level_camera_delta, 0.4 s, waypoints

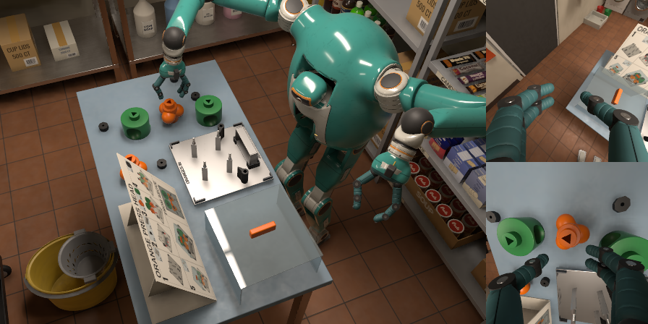R -215 1233 1241, -12 99 -6, 89 14 43, 56, tips 0 -37 145, 12 36 146, -12 36 147. L 337 997 624, -39 74 -55, -82 -1 57, 39, tips 0 29 146, 12 -27 147, -12 -27 147. Base. Camera 1376, 3 79 61, 100 -3 0

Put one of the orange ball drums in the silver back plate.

R483511508508500486501t500500500i500501500m500500500 L500500500500500500501t500500500i500500500m500500500
